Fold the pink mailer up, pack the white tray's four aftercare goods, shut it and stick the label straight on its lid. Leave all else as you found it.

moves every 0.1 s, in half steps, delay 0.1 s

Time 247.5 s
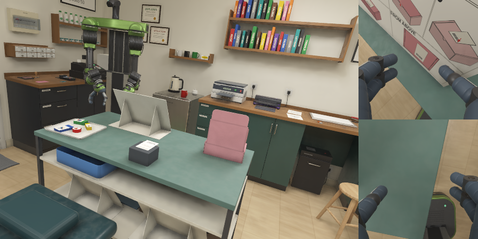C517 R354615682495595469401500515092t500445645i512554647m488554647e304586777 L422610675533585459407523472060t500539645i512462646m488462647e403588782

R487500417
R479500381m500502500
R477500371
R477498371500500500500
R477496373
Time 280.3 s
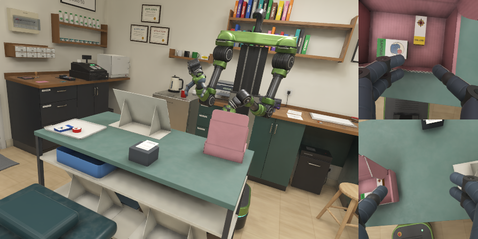C517 R533562610480581446411508545091t500446645i512553647m488554646e568584689 L588606588487593466406500535040t500529645i512472646m488472646e672585656

L582406472496498502500
L584406471496498502500
L582406468496498502500
L582406466496498502500
L582406464494498502500
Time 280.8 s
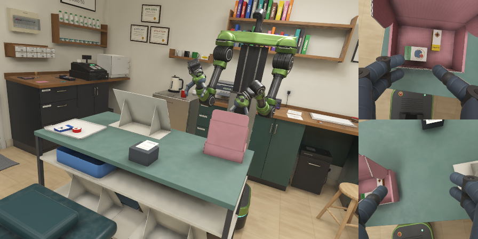C517 R534562610480581446411508545091t500446645i512553647m488554646e568584689 L604587582485592463406499534040t500529645i512472646m488472646e675585653

L582406464494498502500
L582408466494498502500
L582406464494498502500
L578412466494498502500
R502498502 L557436477
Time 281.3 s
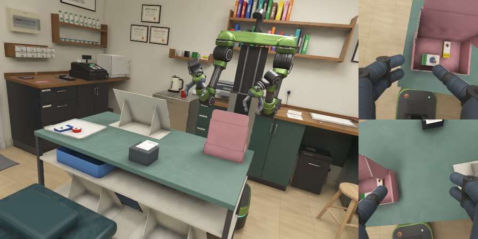C517 R534562610480581446411508545091t500446645i512553647m488554646e568584689 L621568574484590459406498533040t500529645i512472646m488472646e675582644

hold
L512488499
R502498502498500500500
hold
R502498502
